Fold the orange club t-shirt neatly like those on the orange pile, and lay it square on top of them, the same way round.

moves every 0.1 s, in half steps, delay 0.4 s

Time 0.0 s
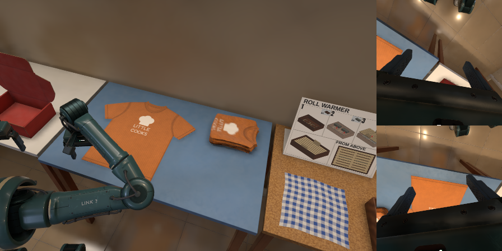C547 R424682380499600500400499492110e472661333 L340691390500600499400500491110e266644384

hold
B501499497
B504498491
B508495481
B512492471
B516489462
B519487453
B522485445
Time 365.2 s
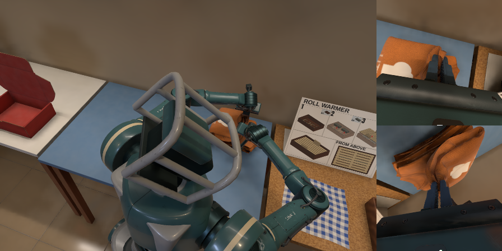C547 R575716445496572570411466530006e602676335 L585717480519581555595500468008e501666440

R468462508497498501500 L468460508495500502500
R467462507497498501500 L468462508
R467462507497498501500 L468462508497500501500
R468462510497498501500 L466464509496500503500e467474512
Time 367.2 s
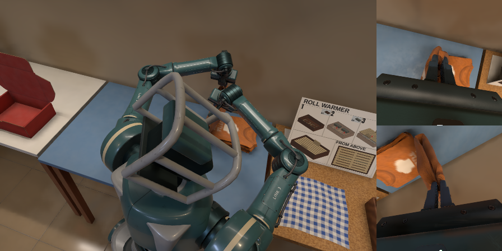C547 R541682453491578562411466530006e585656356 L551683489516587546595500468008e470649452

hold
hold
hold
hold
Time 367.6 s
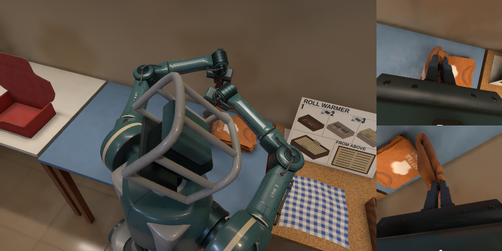C547 R537681454491578562411466530006e582654358 L547682489516587546595500468008e466649453

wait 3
R500506500 L502506501
R503512499 L502512501
R504516500 L504518500
R504516500 L505518498
R505518498 L507518499
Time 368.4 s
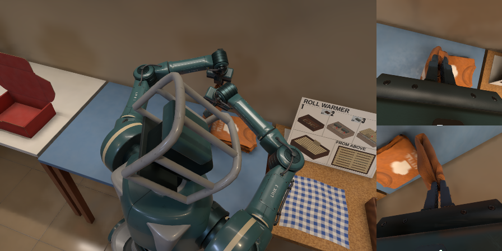C547 R537681454491578562411465530006e582654358 L547682489516587546595500468008e466649453

R506520497 L508518498
R509520496 L511518497
R512520495 L512520495
R516520495 L514520494
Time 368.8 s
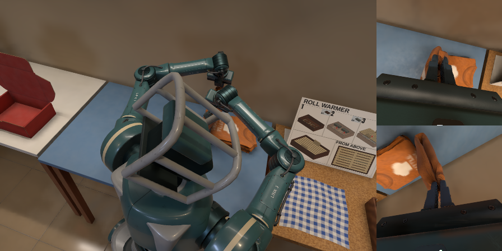C547 R538684454491578562411465530006e583656357 L548686489516587546595500468008e466651453

R519520494 L517520493
R520518492501502498500 L522518493
R523516492 L523518492503500499500
R523516492503500499500 L523516492
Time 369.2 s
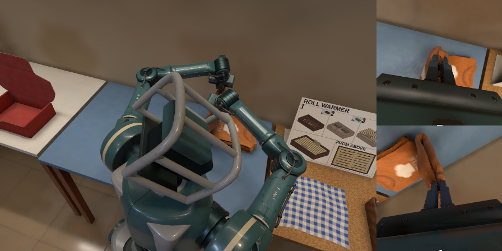C547 R540689453491578562411466530006e584658356 L550690488516587546595500468008e468652453

R524514493 L524514493
R525510491 L526510493503500499500
R527508492502502501500 L527508492
R527508492 L525508491
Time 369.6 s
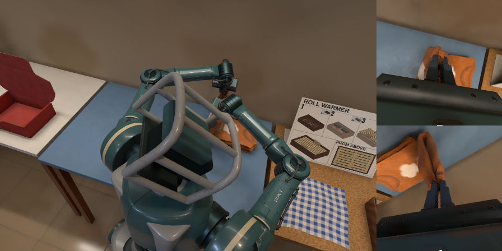C547 R545692451492577563411466531006e587660354 L555694487516587547595500468008e471654452

R526510493503500499500 L525510491
R523510494 L524510493503500499500
R522512493501502498500 L523510494
R522512493503502499500 L522512493
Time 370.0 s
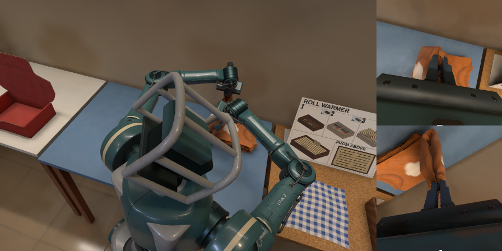C547 R550695449493576564411466531006e591662350 L560696485516586548595500468008e476655451

R522512493 L522514493
R521512495 L521514495
R516514495 L518512496
R515514497501502498500 L515512497503500499500
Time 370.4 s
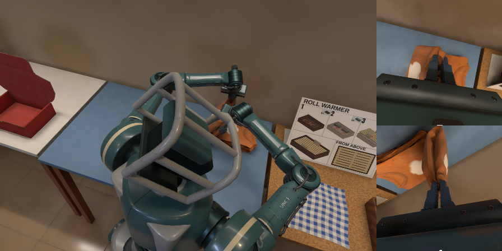C547 R555697448494576565411466531006e594664347 L565698484517585549595500468008e481656450

R515512497503502499500 L514512496
R511510497 L513512498
R511508497 L510510498
R505506498
